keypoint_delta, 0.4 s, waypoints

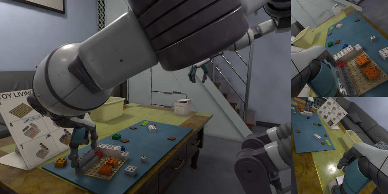R 378 93 1341, 0 100 0, -98 0 -20, 50, tips 22 23 153, 30 93 155, 6 93 154. L -212 309 627, 0 100 2, -29 2 -96, 61, tips 22 -4 153, 22 -115 155, 9 -55 79. Camera 369, 0 16 99, 100 -1 0

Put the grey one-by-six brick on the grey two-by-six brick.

R500500500495499499504500500t500500500i500500500m500500500 L501500501499500495502500503t500502500i500500500m500500500
